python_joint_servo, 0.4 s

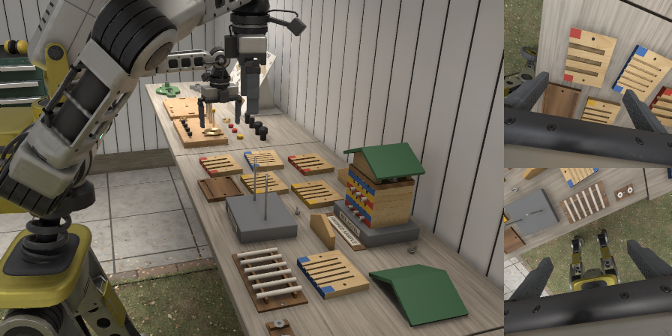R joints 144 16 -112 78 -39 98 -125, 399 -58 420, 0 0 -100, 0 -100 0, 110. L joints 127 86 -124 81 -88 94 -79, 371 564 165, 0 0 -100, 96 28 0, 110. Torso joints 437. Base. Camera 306 -923 666, 11 91 -41, 99 -11 1
right.servo_j([2.512, 0.272, -1.957, 1.356, -0.687, 1.715, -2.174])
right.gripper.move(0.110)
left.servo_j([2.219, 1.497, -2.161, 1.420, -1.537, 1.637, -1.381])
left.gripper.move(0.110)
torso.move(0.437)
base.move(0.000, 0.000, 0.000)

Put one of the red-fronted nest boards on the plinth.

left.servo_j([1.997, 1.482, -2.241, 1.408, -1.492, 1.335, -1.386])
